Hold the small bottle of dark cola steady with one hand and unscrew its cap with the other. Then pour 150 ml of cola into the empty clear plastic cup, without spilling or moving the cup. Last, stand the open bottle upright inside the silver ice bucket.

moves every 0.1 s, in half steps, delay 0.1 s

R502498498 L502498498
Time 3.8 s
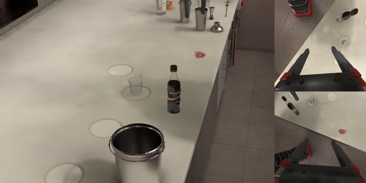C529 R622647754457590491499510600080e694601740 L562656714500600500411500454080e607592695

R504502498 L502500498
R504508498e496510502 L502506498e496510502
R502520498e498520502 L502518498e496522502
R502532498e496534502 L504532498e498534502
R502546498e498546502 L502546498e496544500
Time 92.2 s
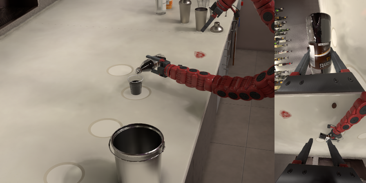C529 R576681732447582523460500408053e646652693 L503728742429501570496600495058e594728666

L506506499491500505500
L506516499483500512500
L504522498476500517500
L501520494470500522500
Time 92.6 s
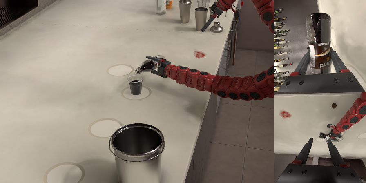C529 R576681732447582523460500408053e646652693 L503729742429502570494599492058e594728666

L499514492467500524500
L499498490465500526500
L494484487465500526500
L494474485469500524500e489466489
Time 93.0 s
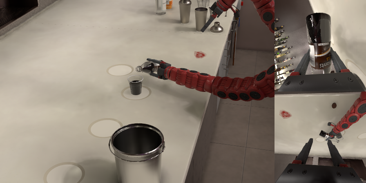C529 R576681732447582523460500408053e646652693 L503733741429505570482595475058e594729666

L494470485472500521500
L496472486476502517500
L497476488482502514500
L499482490487500510500
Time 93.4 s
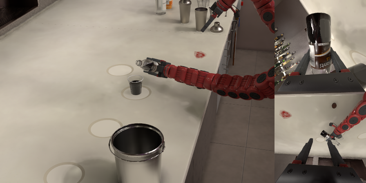C529 R576681732447582523460500408053e646652693 L501730739428508569471587460058e593724664

hold
L502492498498500502500
L504494500
hold
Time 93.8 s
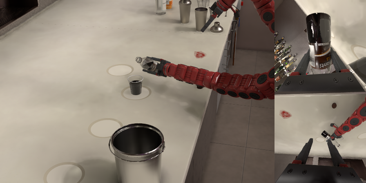C529 R576681732447582523460500408053e646652693 L501728738427509568468583455058e592722663

hold
hold
hold
hold
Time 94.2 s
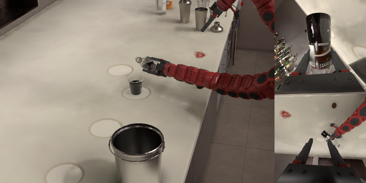C529 R576681732447582523460500408053e646652693 L501728738428509569467583455058e592723663

hold
L504496500
hold
hold
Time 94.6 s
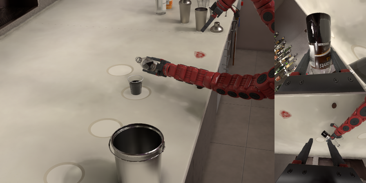C529 R576681732447582523460500408053e646652693 L501728738428509569467583455058e592723663

hold
hold
hold
hold
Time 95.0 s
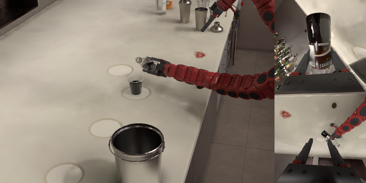C529 R576681732447582523460500408053e646652693 L501729738428509569467583455058e592723663

L507490489498500502500
L511484477496502504500
L513478454493502507500
L514474430489502509500
